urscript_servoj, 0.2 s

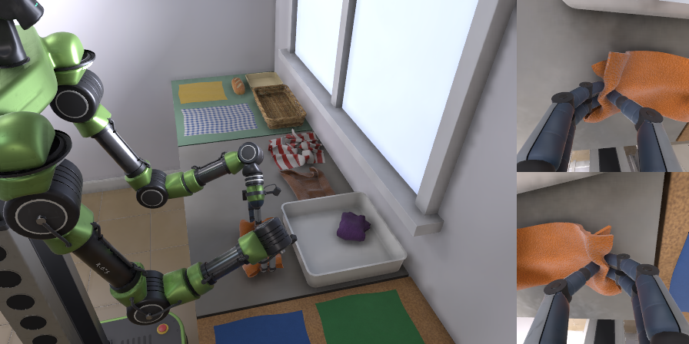R joints -3 13 103 47 -103 114, 534 -103 59, 1 10 -99, -7 -99 -10, 4, tips 0 -12 146, 12 9 146, -12 8 148. L joints -6 17 97 48 -105 110, 547 74 59, -1 -11 -99, -7 -99 11, 2, tips 0 13 146, 12 -5 147, -12 -6 147. Torso joints 552. Base. Camera 338 -842 975, 19 78 -60, 97 -24 -1
servoj([-0.0559, 0.2273, 1.8009, 0.8218, -1.7975, 1.9850]) # right
rq_move(247) # right
set_thumb([0.000, -0.012, 0.146]) # right
set_index([0.012, 0.009, 0.146]) # right
set_middle([-0.012, 0.008, 0.148]) # right
servoj([-0.1117, 0.2994, 1.6992, 0.8401, -1.8322, 1.9166]) # left
rq_move(251) # left
set_thumb([0.000, 0.013, 0.146]) # left
set_index([0.012, -0.005, 0.147]) # left
set_middle([-0.012, -0.006, 0.147]) # left
set_torso([0.552])
set_base([0.000, 0.000, 0.0000])

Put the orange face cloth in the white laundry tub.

servoj([-0.0544, 0.2276, 1.8012, 0.8222, -1.7987, 1.9846]) # right
rq_move(255) # right
set_thumb([0.000, 0.002, 0.139]) # right
set_index([0.012, 0.000, 0.143]) # right
set_middle([-0.012, -0.005, 0.142]) # right
servoj([-0.1158, 0.2988, 1.7056, 0.8333, -1.8318, 1.9178]) # left
rq_move(255) # left
set_thumb([0.000, -0.001, 0.139]) # left
set_index([0.012, 0.006, 0.142]) # left
set_middle([-0.012, 0.007, 0.142]) # left
